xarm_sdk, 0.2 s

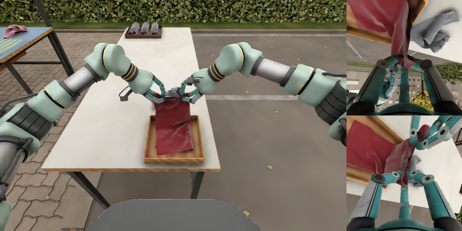R 621 -46 989, 21 59 -78, 97 0 26, 0, tips 0 -10 145, 5 5 143, -6 4 144. L 621 50 988, 21 -58 -78, 61 70 -36, 0, tips 0 8 148, 9 -5 149, -6 -3 148. Base. Head 0 45. Camera 109 0 1396, 70 0 -71, 0 -100 0
right.set_servo_cartesian([621.3, -45.6, 988.5, 161.6, -34.6, 100.9])
right.set_gripper_position(0)
right.move_thumb(0.0, -10.3, 145.2)
right.move_index(5.2, 4.5, 143.3)
right.move_middle(-5.6, 4.0, 143.7)
left.set_servo_cartesian([620.9, 50.3, 987.5, -155.4, 30.5, 152.1])
left.set_gripper_position(2)
left.move_thumb(0.0, 7.5, 148.0)
left.move_index(8.8, -4.8, 149.0)
left.move_middle(-6.3, -2.6, 147.8)
base.move(0.0, 0.0, 0.0)
head.move(0.1, 44.9)

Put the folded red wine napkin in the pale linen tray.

right.set_servo_cartesian([624.2, -46.8, 981.7, 161.5, -34.6, 100.9])
right.move_thumb(0.0, -0.2, 139.9)
right.move_index(-4.3, -2.1, 136.6)
right.move_middle(4.6, -2.7, 136.7)
left.set_servo_cartesian([623.8, 50.3, 981.1, -155.5, 30.5, 152.1])
left.set_gripper_position(66)
left.move_thumb(0.0, -8.9, 138.5)
left.move_index(-14.3, 8.1, 133.9)
left.move_middle(13.4, 7.6, 134.5)
base.move(0.1, -0.1, 0.0)
head.move(0.2, 44.9)
